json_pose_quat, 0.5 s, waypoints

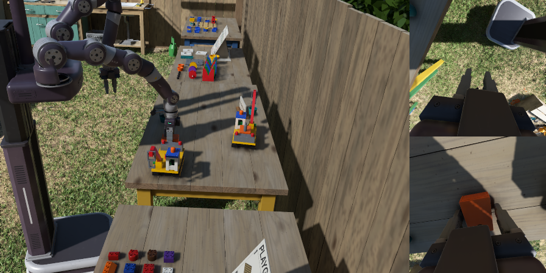R 540 -29 821, -1 0 -100, -25 -97 0, 74. L 270 267 981, -1 0 -100, -98 -22 1, 30. Base. Camera 272 -1629 1677, 24 85 -46, 97 -25 4
{"right": {"position": [0.540, -0.029, 0.821], "rotation": [0.001, -0.992, 0.128, 0.004], "gripper": 0.074}, "left": {"position": [0.270, 0.267, 0.981], "rotation": [0.002, 0.781, -0.624, -0.002], "gripper": 0.030}, "base": [0.000, 0.000, 0.000]}

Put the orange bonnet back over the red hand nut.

{"right": {"position": [0.541, -0.029, 0.821], "rotation": [0.000, -0.991, 0.134, 0.005], "gripper": 0.034}, "left": {"position": [0.269, 0.267, 0.981], "rotation": [-0.002, 0.781, -0.624, 0.001]}, "base": [0.000, 0.000, 0.001]}
